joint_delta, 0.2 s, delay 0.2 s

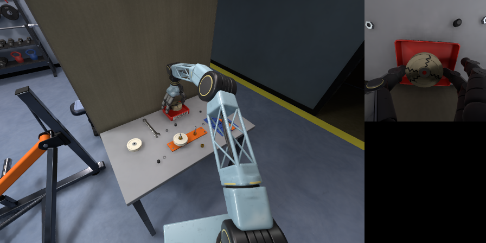R joints 5 63 28 51 -27 71 -98, 955 96 75, 0 0 -100, -43 90 0, 83, tips 0 -57 176, 30 94 176, 0 50 178, -30 95 176. Torso joints 482. Camera 21 191 788, 72 -11 -69, -15 -99 0

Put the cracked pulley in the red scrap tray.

R500518493515496467505485t500522498i500500500m500468494r500500500
